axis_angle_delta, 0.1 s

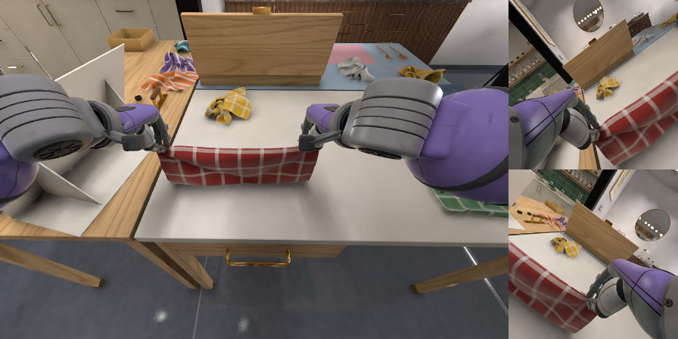R 494 -119 955, 21 2 -98, 98 6 21, 0, tips 16 44 122, 22 57 125, 4 54 124, -12 52 122. L 494 200 954, 20 -1 -98, -98 7 -20, 0, tips 15 -43 122, 21 -56 125, 4 -55 124, -12 -52 122. Base. Head 0 50. Camera 180 0 1249, 64 0 -77, 0 -100 0

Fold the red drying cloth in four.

right position: -1.9 0.0 -1.7; rotation: -0.24 0.97 0.00 2.1; thumb: 0.1 0.9 -0.4; index: -0.1 -0.9 -0.3; middle: 0.0 -0.2 -0.1; ring: 0.0 0.0 0.0
left position: -1.9 0.0 -1.6; rotation: 0.00 1.00 0.00 2.0; gripper: 0.0; thumb: 0.2 -0.9 -0.4; index: 0.0 0.8 -0.3; middle: 0.0 0.1 0.0; ring: 0.0 0.0 0.0
head: 0.1 -0.2
